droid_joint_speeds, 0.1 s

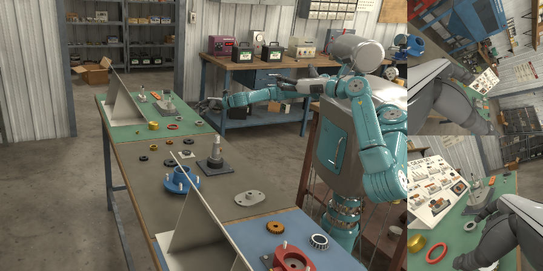R joints 44 66 -41 104 6 -60 146, 629 -457 79, 85 19 -49, 23 -97 2, 50, tips 15 2 124, 16 91 125, 6 44 75. L joints 71 52 -16 143 75 -62 149, 397 96 413, 10 -98 17, -92 -2 39, 96, tips 15 12 123, 21 -106 124, 4 -106 125. Torso joints 260. Base. Camera 891 1153 657, -17 -90 -40, -99 16 6

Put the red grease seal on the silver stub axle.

[-0.05, -0.10, 0.02, -0.15, -0.20, 0.04, 0.16, 0.51, 0.000, -0.023, -0.005, 0.000, 0.029, -0.005, 0.000, 0.000, 0.000, -0.01, 0.00, 0.00, -0.01, 0.00, 0.00, -0.01, 0.00, 0.000, 0.000, 0.000, 0.000, 0.000, 0.000, 0.000, 0.000, 0.000, 0.000, 0.000, 0.000, 0.00]
